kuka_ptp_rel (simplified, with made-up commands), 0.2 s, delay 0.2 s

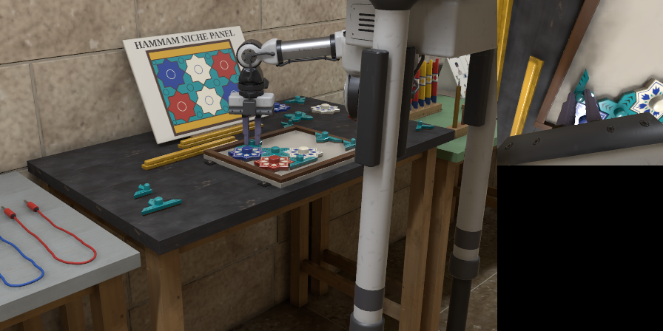R joints 66 96 -94 108 -85 84 -89, 708 -103 37, 0 0 -100, -76 -65 0, 17. Torso joints 617. Base. Camera -408 869 504, 71 -61 -34, -66 -75 -2

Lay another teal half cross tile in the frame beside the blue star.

GRIP(27.8)
